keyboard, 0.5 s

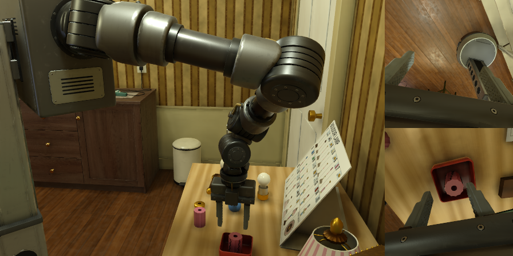R 102 512 763, 1 100 0, 97 -1 -23, 57. L -406 91 1420, 0 100 0, 59 0 -81, 110. Base. Camera 1364, 0 31 95, 100 1 0

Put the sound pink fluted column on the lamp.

R> a58 r23 w85
